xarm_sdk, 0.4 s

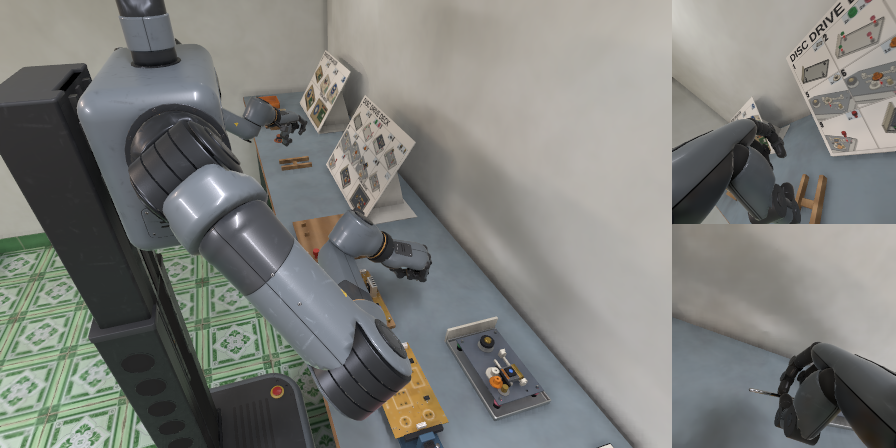R 486 -82 97, 26 12 -96, 92 -32 21, 0, tips 17 38 107, 24 51 109, 6 44 66, -13 41 59. L 360 619 150, 20 28 -94, -74 -59 -33, 20, tips 17 -21 108, 26 -71 109, 6 -44 74, -13 -40 66. Base. Camera 132 -642 714, 23 77 -60, 96 -29 0
right.set_servo_cartesian([486.4, -82.1, 96.6, 167.8, -11.1, 73.2])
right.set_gripper_position(0)
right.move_thumb(17.0, 38.3, 107.2)
right.move_index(24.3, 51.3, 109.3)
right.move_middle(5.6, 44.0, 66.4)
right.move_ring(-13.4, 41.3, 59.1)
left.set_servo_cartesian([359.5, 619.5, 150.3, -160.6, 5.1, -49.4])
left.set_gripper_position(174)
left.move_thumb(17.4, -21.5, 107.6)
left.move_index(26.2, -71.5, 108.6)
left.move_middle(5.6, -43.8, 74.4)
left.move_ring(-13.1, -40.4, 66.3)
base.move(0.0, 0.0, 0.0)

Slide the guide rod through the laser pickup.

right.set_servo_cartesian([517.8, -181.3, 97.3, 168.4, -11.5, 71.8])
right.move_thumb(18.1, 41.3, 106.0)
right.move_index(24.3, 47.5, 107.0)
right.move_middle(5.6, 44.0, 66.3)
right.move_ring(-13.2, 41.4, 59.0)
left.set_servo_cartesian([359.3, 619.5, 150.4, -160.6, 5.1, -49.4])
left.set_gripper_position(179)
left.move_thumb(17.5, -21.5, 107.6)
left.move_middle(5.6, -43.8, 74.5)
left.move_ring(-13.4, -40.8, 66.1)
base.move(0.1, 0.0, 0.0)
